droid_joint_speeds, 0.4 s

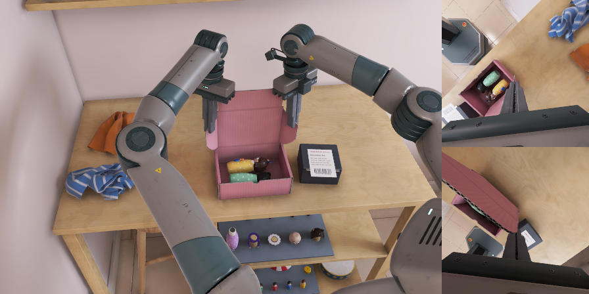R joints 106 -3 -90 45 -77 105 17, 706 38 995, -7 -5 -100, 55 -84 1, 2. L joints 108 32 -95 67 102 -105 1, 708 285 997, -7 5 -100, 57 82 0, 2. Torso joints 561. Base. Camera -142 328 1768, 70 -6 -71, -10 -99 -1

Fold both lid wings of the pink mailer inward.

[0.02, 0.04, -0.01, 0.19, 0.06, -0.14, 1.24, 1.00, 0.05, 0.06, -0.06, 0.21, 0.10, 0.16, 1.24, 1.00, -0.001, 0.000, 0.000, 0.000]
